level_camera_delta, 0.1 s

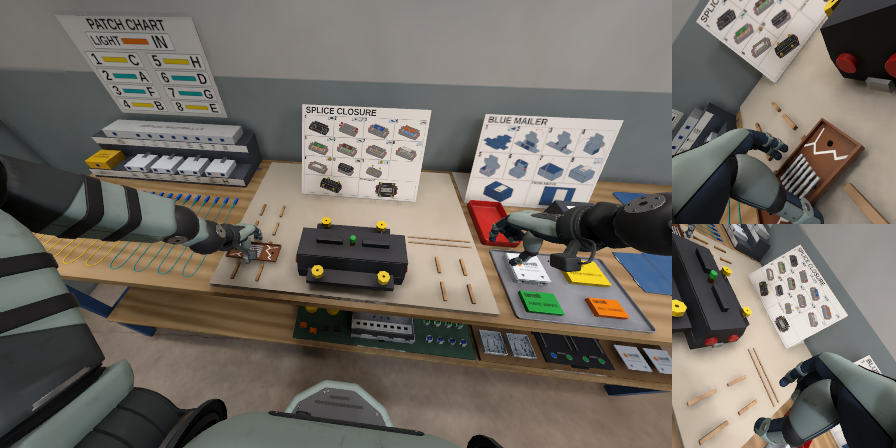R 331 366 254, 0 100 -1, -23 1 97, 29, tips 13 11 104, 13 68 106, 5 36 62, -9 34 55. L -242 539 378, 0 100 1, -12 1 -99, 71, tips 13 3 105, 20 -80 105, 5 -80 105, -9 -34 56. Base. Head 6 49. Camera 585, 0 75 66, 100 0 0

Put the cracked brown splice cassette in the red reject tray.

R500500500500500500501t500500500i500500500m500500500r500500499 L500507500500500500498t500499499m500499500r500500500 B500500500
